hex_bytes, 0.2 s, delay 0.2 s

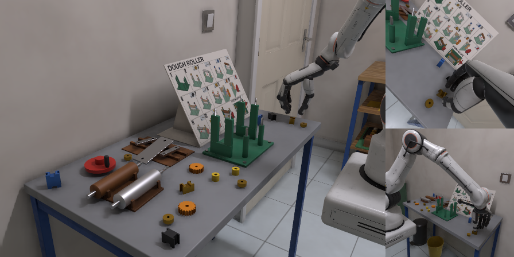R 408 438 1281, 0 100 1, -93 0 37, 28, tips 21 42 177, 30 91 178, 6 91 178, -18 92 173, -39 95 155. Base. Camera 496, 0 38 93, 100 -1 0

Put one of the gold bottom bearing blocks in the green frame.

8038058AB800800800D228028258008017DD7FD8007E68008007DA8007FE7D1801800800800
